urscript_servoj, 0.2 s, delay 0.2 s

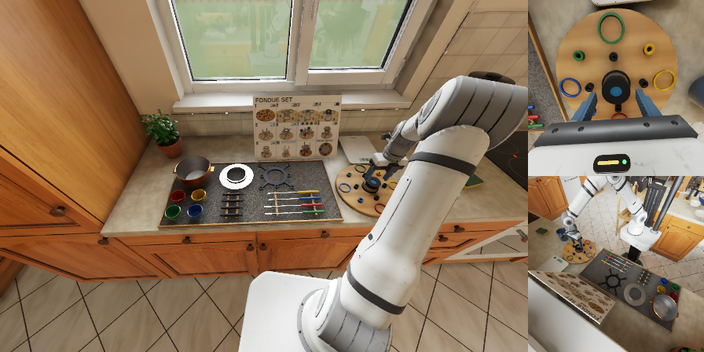R joints 25 37 95 1 48 -36, 579 -234 85, 1 1 -100, 18 -98 -1, 70. Torso joints 558. Base. Camera 1 160 687, 66 9 -75, 13 -99 0
servoj([0.4287, 0.6371, 1.6644, 0.0188, 0.8397, -0.6202])
rq_move(92)
set_torso([0.558])
set_base([0.000, 0.000, 0.0000])

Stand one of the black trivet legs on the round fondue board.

servoj([0.3951, 0.5954, 1.6862, 0.0324, 0.8988, -0.5330])
rq_move(185)
